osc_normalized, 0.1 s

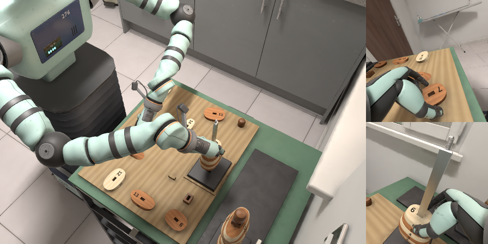R 658 -4 161, -6 45 -89, 99 11 -1, 23, tips 13 14 105, 12 62 105, 6 38 52. L 365 -22 25, -40 -22 -89, -49 87 0, 34, tips 12 -7 105, 13 -71 105, 5 -36 62. Base. Camera 856 -448 983, -32 48 -82, 83 55 -1

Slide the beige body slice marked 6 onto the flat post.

[0.000, 0.000, 0.000, 0.000, 0.000, 0.000, 0.79, -0.008, -0.053, 0.014, -0.006, 0.052, 0.017, 0.000, 0.000, 0.000, 0.000, 0.000, 0.000, 0.000, 0.000, 0.000, 0.26, 0.000, -0.031, 0.000, 0.000, 0.032, 0.000, 0.000, 0.000, 0.000, 0.000, 0.000, 0.000]
